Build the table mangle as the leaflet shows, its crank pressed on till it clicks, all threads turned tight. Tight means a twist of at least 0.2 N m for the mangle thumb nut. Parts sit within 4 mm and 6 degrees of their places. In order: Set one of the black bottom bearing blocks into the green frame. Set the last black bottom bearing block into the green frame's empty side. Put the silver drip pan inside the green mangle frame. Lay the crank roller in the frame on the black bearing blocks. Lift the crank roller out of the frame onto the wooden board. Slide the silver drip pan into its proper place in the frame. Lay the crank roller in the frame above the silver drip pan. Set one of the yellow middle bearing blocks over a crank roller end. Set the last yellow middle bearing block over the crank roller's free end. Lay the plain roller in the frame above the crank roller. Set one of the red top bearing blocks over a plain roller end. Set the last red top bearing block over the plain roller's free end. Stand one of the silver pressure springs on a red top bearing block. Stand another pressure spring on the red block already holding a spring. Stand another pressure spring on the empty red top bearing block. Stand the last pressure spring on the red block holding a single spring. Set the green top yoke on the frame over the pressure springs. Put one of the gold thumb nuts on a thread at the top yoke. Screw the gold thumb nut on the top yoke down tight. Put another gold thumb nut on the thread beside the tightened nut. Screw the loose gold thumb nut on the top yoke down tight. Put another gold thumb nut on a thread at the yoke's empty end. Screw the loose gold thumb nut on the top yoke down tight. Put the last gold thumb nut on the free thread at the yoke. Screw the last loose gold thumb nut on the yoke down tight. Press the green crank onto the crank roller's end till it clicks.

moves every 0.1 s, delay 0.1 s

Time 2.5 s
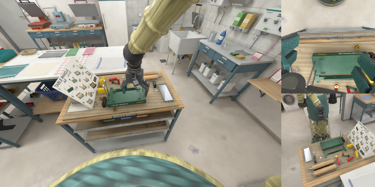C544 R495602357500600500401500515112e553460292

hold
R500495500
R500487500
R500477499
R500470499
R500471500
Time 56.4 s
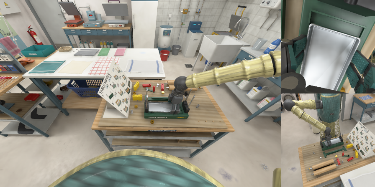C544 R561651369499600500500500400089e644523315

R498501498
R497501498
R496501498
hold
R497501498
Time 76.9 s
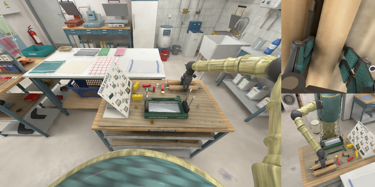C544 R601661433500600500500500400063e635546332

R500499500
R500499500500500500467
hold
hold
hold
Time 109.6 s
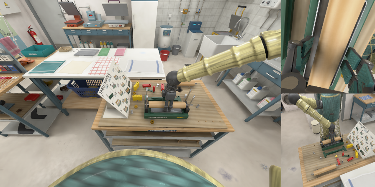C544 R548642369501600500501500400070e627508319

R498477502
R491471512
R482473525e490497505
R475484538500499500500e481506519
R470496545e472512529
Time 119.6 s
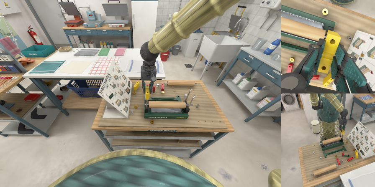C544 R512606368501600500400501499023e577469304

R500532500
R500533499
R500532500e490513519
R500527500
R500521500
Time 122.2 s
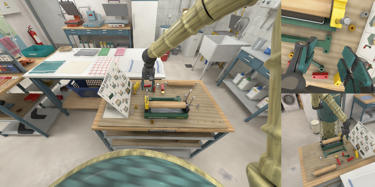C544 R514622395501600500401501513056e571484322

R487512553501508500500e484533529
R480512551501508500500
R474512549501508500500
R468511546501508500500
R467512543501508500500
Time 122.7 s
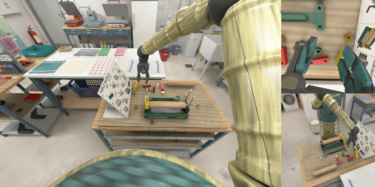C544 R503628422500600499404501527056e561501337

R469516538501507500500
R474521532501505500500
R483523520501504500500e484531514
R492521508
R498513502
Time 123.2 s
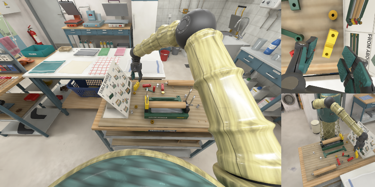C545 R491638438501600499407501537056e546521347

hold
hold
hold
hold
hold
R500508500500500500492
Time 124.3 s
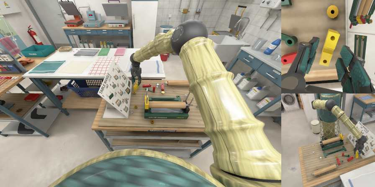C544 R490650438500600500407500537048e544529350

R501508500
hold
hold
hold
R500500500500500500460
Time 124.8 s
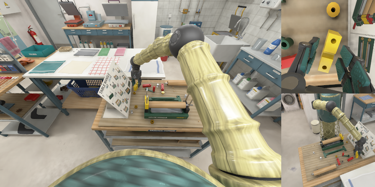C544 R490654438500600501407500537048e543531351

R500500500500501500460
R500500500500501500462
R500499500500500500500
hold
hold
hold
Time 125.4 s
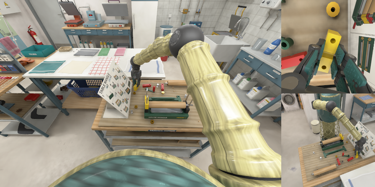C544 R490654438500600500407500537023e543531351

hold
R500489500
R501477499e506486495
R506463494500499500500e512474491
R513458488500497500500e517465487
R524462480500496500500e525460484
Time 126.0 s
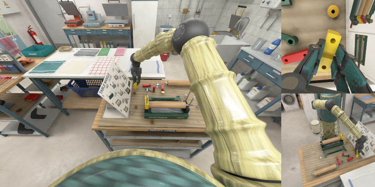C544 R491645437500600501407500537023e546525349

R534471472499496500500
R538476469499496500500
R539478468499495500500
R539478468499495500500
R539478468499495500500e537470476
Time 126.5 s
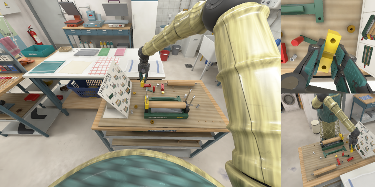C544 R508630424500600501404500530023e561504339

R539478468499495500500e537472474
R539479468499495500500e536473473
R539478468499495499500e535475471
R539478468499496499500
R539478468499495500500
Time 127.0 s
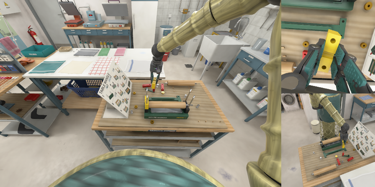C544 R530618408500600501402500521023e581488325

R539478467499495500500
R540479467499495500500e536482466
R539479468499495500500e537484464
R539478469499495500500e536486462
R539479468499495499500e535488461
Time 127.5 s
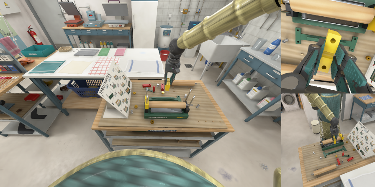C544 R551607391500600501401499512023e601477306

R539478468500495499500e535490459
R539478468500496499500e534492458
R538479469499496500500e532495458
R534483472499495500500e528497462
R525493480e520500475
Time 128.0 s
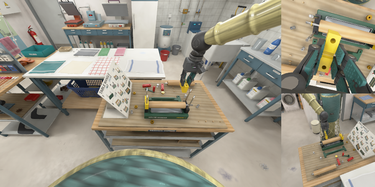C544 R572595375500600501400500503023e620472284

R515502488499498499500
R507504496
hold
hold
R499499499
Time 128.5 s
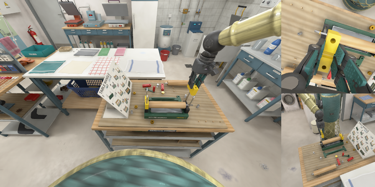C544 R580594369500600500400500499023e626473277

hold
hold
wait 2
R501500500
R503500500
R505500499
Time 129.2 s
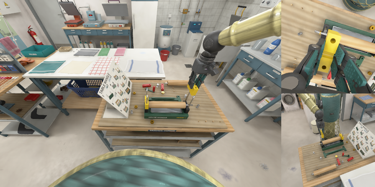C544 R581594369500600500400500499023e626473277

R506500499
R505501499501499500500
R505501500
R505502500
R504503500
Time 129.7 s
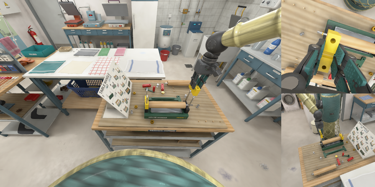C544 R584595369500600501400500499023e628473276

R502504500
R501504500
R500505499
R499505499
R499505500
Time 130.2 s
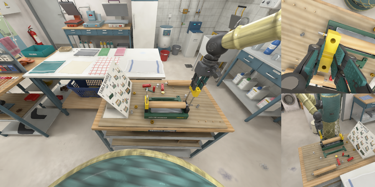C544 R585597369500600501400500499023e628474277

R499505500
R500505500
R500505500
R500505500
R499505500e501503503
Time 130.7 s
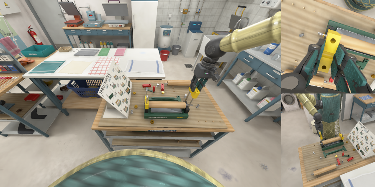C544 R585601369500600501400500499023e628474279

R499505500e502503503
R500505500e501502503
R500505500e500501503
Re499501502
R499501500
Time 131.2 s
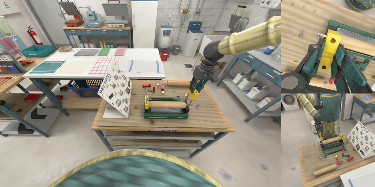C544 R585604369500600501400500499023e628476280

hold
hold
R500508500
R500518500
R500528500e499508516
R499532500e499510520
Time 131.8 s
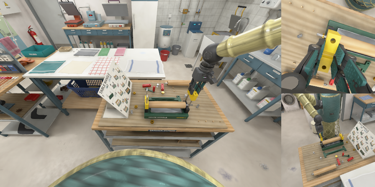C544 R585607369500600501400500499023e627476283

R499534499e497510521
R500533499e495510521
R499527500e496509518
R500520500e496507514
R500515499e497505510
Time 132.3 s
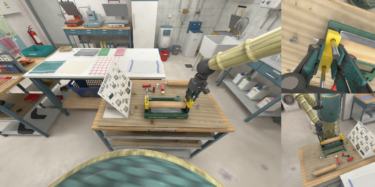C544 R585625369500600501400500498023e626482293

R499511499e498504507
R499505500e499502504
Re500501502
hold
hold
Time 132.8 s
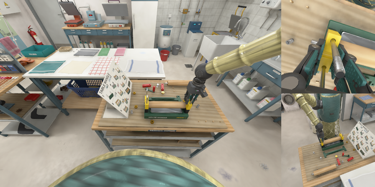C544 R585630369500600501400500498023e625484297

R500500500500501500532
hold
hold
hold
hold
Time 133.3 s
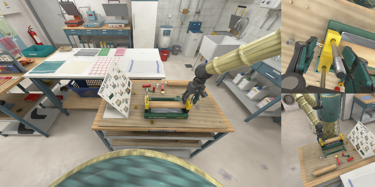C544 R585630369500600501400500499056e625484297

hold
R499489500500500500516
R499478502500502500500
R499472513500509500500
R498475527500517500500e490495502
R498489541499523500500e482503520
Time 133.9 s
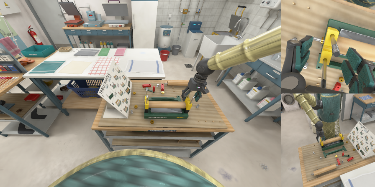C544 R585622372500600501400500505072e624481294

R498504549499526500500e476509534
R498510552500527500500e473513539
R498510552501527500500e473515538
R498509552501528500500e473518537
R499509552501528500500e474520536
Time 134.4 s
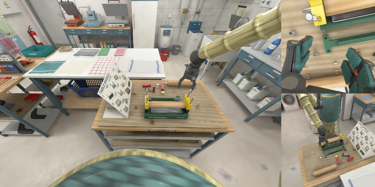C544 R583622396500600500413500550072e612485310

R499510552501527500500e474522536
R499510552501527500500e473524535
R498510552501527499500e473528535
R498510552501527499500
R499510553501528500500
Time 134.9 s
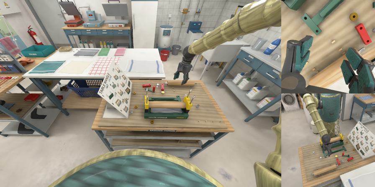C544 R581627424501600500449501586072e597498328

R499511551501527500500
R499516545501524499500
R500520536501520499500
R500521521501514500500
R501519509501507500500
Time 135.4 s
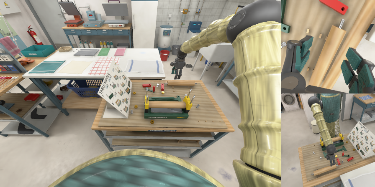C544 R580635449501600499493501600072e584518344

R502512501
hold
hold
hold
R500500500
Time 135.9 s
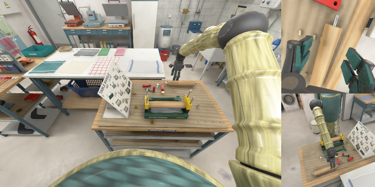C544 R580640452501600500499500600072e583522347

hold
R500501500
R506506500e507505501
R513513500e511510502
R521521500e512515503
R524526500e513519504
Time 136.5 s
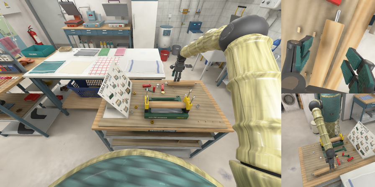C544 R584644452501600500499500600072e585525347

R523524500e513519505
R521521500e512517503
R518517500e510514502
R516516499e509513502
R514513500
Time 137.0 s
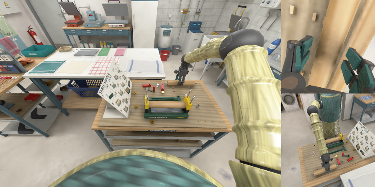C544 R595656452500600500499500600072e592534349

R511511500
R506506500
hold
hold
hold
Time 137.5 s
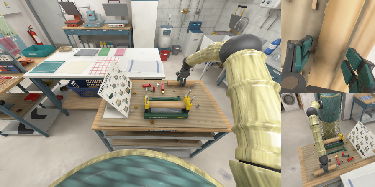C544 R599660452500600500499500600072e594538350

R500500500500500500460
R500500500500500500460
R500500500500500500461
hold
hold
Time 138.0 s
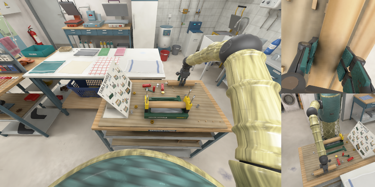C544 R599660452501600500499500600049e594538350

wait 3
R500488500
R499476499
R495460494
R490450485
R482452475e497450480
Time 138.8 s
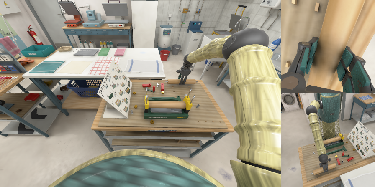C545 R599652451500600500499500600049e593531347

R477461466e495449477
R474467461e492449475
R474467460e490452475
R473467459e489455473
R473468459e489458472
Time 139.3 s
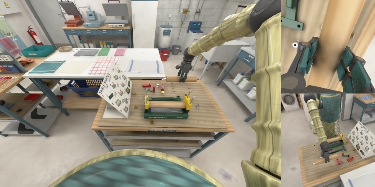C545 R588632434501600501499499600049e590504335

R473468460e489460471
R474468460e488461470
R474468459e487463469
R473468459e487465467
R473468460e486467466
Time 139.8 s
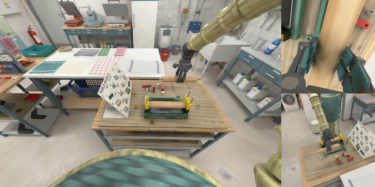C544 R575617412501600501499499600049e584482318

R473468460e486469465
R474468460e487470464
R474469460e487473463
R473472459e487475463
R473478459e487478465
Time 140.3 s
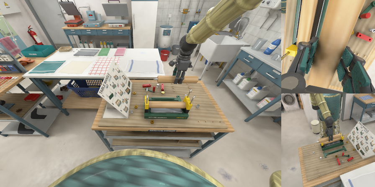C544 R562601390501600501499499600049e577466299

R474492460e486484473
R476508463e486491485
R483525473e488500502
R490537484e490508517
R495543493e492514526
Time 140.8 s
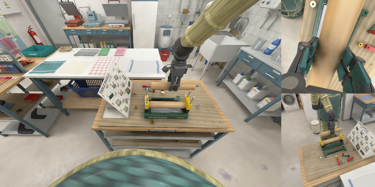C544 R550602371501600501499499600049e570458288

R498541498e494516528
R499532499e495514524
R500521499e496511517
R500509499e498505507
R500501499e500502502
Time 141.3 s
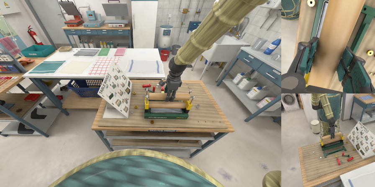C544 R548622369501600500499500600049e566466301

Re500500499
hold
hold
hold
R500499499
R500501499
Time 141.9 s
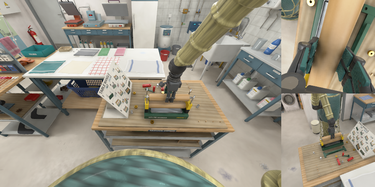C544 R548623369501600500499500600049e566466301

R500503500
R500504500
R500504500
R500503499
R499503499
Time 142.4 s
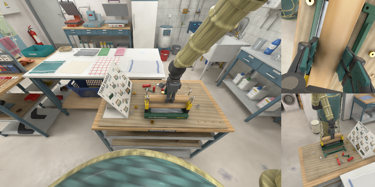C544 R549625369501600500499500600049e566467303

R499503499
R500503500
R500503500
R500503500
R500503499
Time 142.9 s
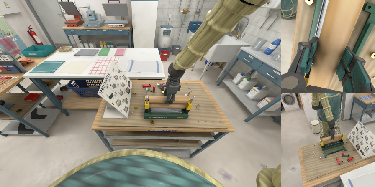C544 R549628369501600500499500600049e565469305

R499503499
hold
R500498500
hold
hold
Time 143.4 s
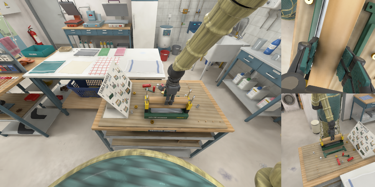C544 R549630369501600500499500600049e564470307

hold
hold
hold
R499500500500500500521
hold
hold
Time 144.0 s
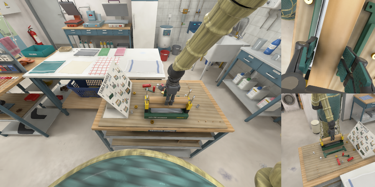C544 R549630369501600500499500600065e564470307

hold
hold
hold
R500488499500500500534
R498477502500498500500
R493470513500489500500
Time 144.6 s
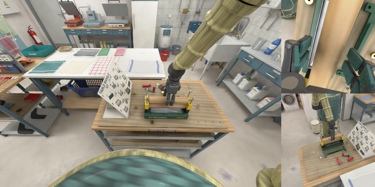C545 R549627369501600500499500600085e565469305

R488472527500479500500
R484484541500473500500
R481497549500470500500e517522528
R479503552500468500500e516529535
R479505552500468500500e514532536
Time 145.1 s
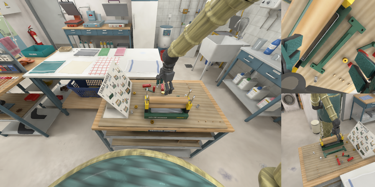C544 R540618387501600500456501590104e571471308

R479508550500468500500e511535537
R479511550501469500500e508538537
R479515550501469500500
R480519549501469500500
R480523547501470501500
